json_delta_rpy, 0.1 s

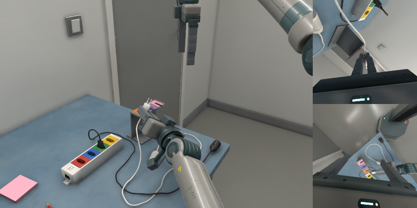R 402 -484 313, 0 0 -100, 0 100 0, 128. L 557 -394 151, 31 -95 -5, 79 23 57, 13. Camera 602 340 577, -11 -87 -48, -99 12 0

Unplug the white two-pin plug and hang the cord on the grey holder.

{"left": {"position": {"x": -9.8, "y": -8.1, "z": -1.6}, "rotation": {"roll": -2.4, "pitch": 7.0, "yaw": -1.4}, "grip": 0.00}}
